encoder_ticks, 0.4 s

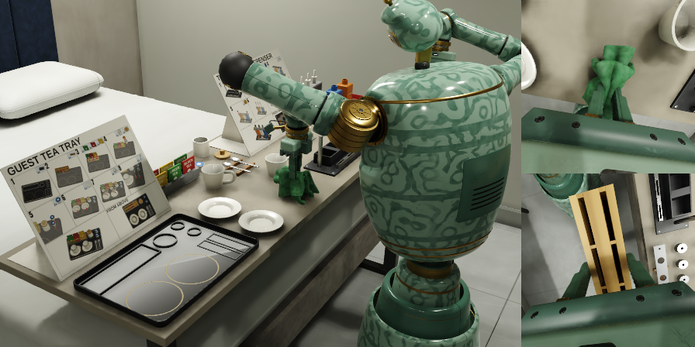R joints 118 85 -85 119 -111 130 -119, 369 -367 246, -9 23 -97, 93 36 0, 59. L joints -50 144 47 130 108 -66 126, 393 173 75, 2 1 -100, 38 -93 0, 14. Torso joints 241. Base. Camera -937 1249 903, 73 -52 -44, -58 -81 0
3391,3015,1080,3398,784,3527,695,59,1474,3685,2580,3527,3280,1292,3484,14,241,0,0,2048

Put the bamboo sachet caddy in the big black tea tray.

3391,3015,1080,3397,785,3526,695,50,1404,3700,2562,3504,3194,1321,3507,54,242,0,0,2048
